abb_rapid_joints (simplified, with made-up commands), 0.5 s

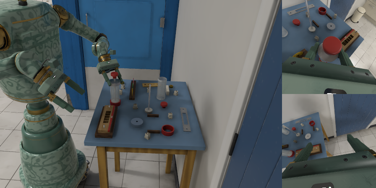R joints 39 79 -33 134 70 -69 -116, 480 -313 267, 76 16 -63, 20 -98 0, 110. L joints 45 44 -62 126 47 -70 -123, 467 83 143, 61 -46 -64, -60 -80 0, 60. Torso joints 383. Base. Camera 898 -931 717, -23 83 -51, 96 29 3
T_ROB_R: MoveAbsJ [39.1,78.7,-32.8,133.7,69.6,-68.9,-115.7], v10, fine, tool0;
T_ROB_R: g_MoveTo 110.0;
T_ROB_L: MoveAbsJ [45.3,43.8,-61.8,126.1,47.2,-70.2,-122.6], v10, fine, tool0;
T_ROB_L: g_MoveTo 60.4;
Set_torso [382.6];
Set_base [0.0,0.0,0.0];

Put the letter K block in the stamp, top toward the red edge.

T_ROB_R: MoveAbsJ [39.0,78.8,-32.8,133.8,69.5,-68.7,-115.7], v10, fine, tool0;
T_ROB_L: MoveAbsJ [46.0,44.0,-61.6,126.7,48.3,-71.0,-122.3], v20, fine, tool0;
T_ROB_L: g_MoveTo 52.9;
Set_base [0.3,-0.2,0.0];
